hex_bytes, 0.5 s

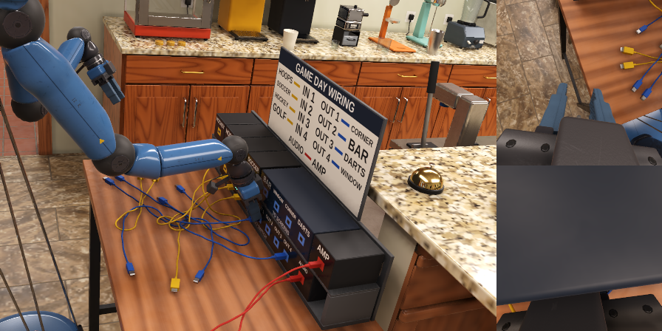R 129 797 1305, 38 91 15, 36 0 -93, 14. L -350 669 1730, 59 80 -8, -11 -2 -99, 34. Base. Camera 1662, 6 44 89, 99 -14 0

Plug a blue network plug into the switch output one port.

74D7F57D37FC78A805FFF800800800800800800A3D80B7FE800
